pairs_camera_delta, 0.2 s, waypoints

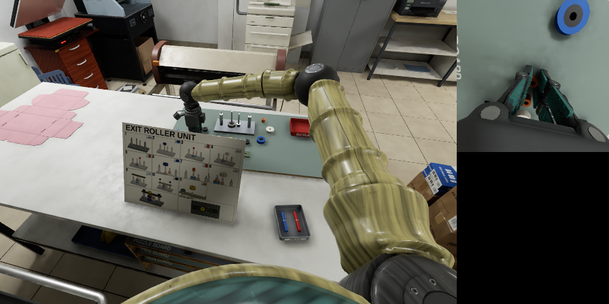R -151 -75 1036, 0 70 72, 14 -71 69, 13. Base. Head -24 46. Camera 719, 0 -70 -72

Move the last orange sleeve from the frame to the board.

position x=+0 y=+0 z=+1 rotation rx=-0.1 ry=+0.0 rz=+0.0 grip=+38 | base forward=+0 left=+0 turn_left=+0.0 | head pan=+0.1 tilt=+0.0
